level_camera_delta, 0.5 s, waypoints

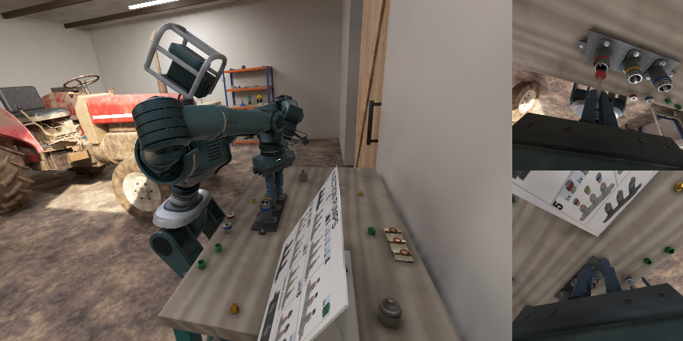R 28 322 657, 1 100 1, -76 2 -65, 21. L 34 330 930, -42 90 8, -18 0 -98, 8. Base. Camera 495, -3 35 93, 100 9 0

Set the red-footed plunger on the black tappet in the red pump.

R500500501500500500501 L500511500499500500499 B500500500
